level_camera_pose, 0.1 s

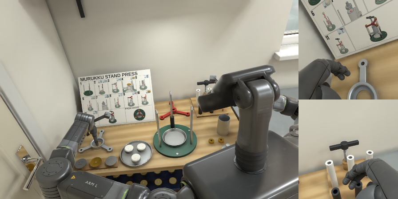R 236 654 879, -54 77 34, 53 -1 85, 36, tips 15 22 124, 24 73 126, 7 72 125, -10 40 66, -21 39 60. L -368 738 752, 0 100 0, 43 -1 -90, 86, tips 15 4 125, 24 -97 126, 6 -98 126, -10 -40 66, -21 -39 59. Base. Camera 794, -6 58 82, 99 11 0
R559664470446577534553499585036t500500500i500500500m500500500r500500500l500500500 L408684438500600500543499410086t500500500i500500500m500500500r500500500l500500500 B500500500

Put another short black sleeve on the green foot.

R569668476450576542564500577036r500501499 Lt500499500i500501500
